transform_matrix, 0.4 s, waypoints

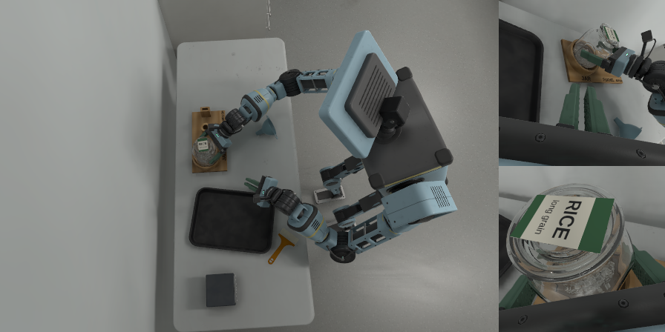R 697 -257 79, 77 28 -58, 35 -94 1, 102. L 555 -37 186, 52 -69 -50, -52 -72 46, 8. Base. Camera 649 393 1562, -8 -34 -94, -97 25 -1
right matrix: 0.539 0.348 0.767 0.697 0.209 -0.937 0.279 -0.257 0.816 0.010 -0.578 0.079; gripper: 0.102
left matrix: 0.675 -0.521 0.523 0.555 -0.019 -0.720 -0.693 -0.037 0.738 0.458 -0.496 0.186; gripper: 0.008
base: 0.000 0.000 0.000

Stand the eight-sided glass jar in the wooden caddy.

right matrix: 0.537 0.348 0.768 0.696 0.209 -0.937 0.279 -0.258 0.817 0.011 -0.576 0.064; gripper: 0.092
left matrix: 0.674 -0.521 0.523 0.554 -0.019 -0.720 -0.693 -0.037 0.738 0.457 -0.496 0.186; gripper: 0.009
